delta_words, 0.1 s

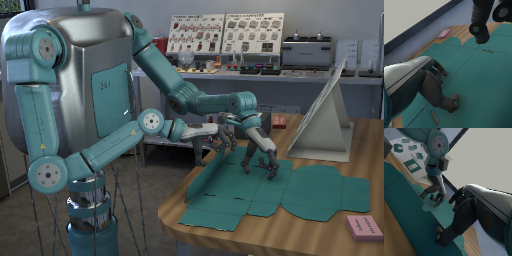R 61 453 1130, 50 87 4, 86 -50 7, 51, tips 17 -3 113, 15 84 116, 6 43 74. L 167 530 1168, -18 96 -19, -75 0 67, 39, tips 15 -9 114, 15 -84 116, 6 -43 74. Base. Camera 539, -1 31 95, 100 5 0

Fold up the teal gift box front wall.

R left 19 up 5 away 7 tipaway 0 open 1t498499500i500500500m500500501 L left 2 down 16 away 2 tipaway 0 open 1t497500501i499500500m500500500 B500500500
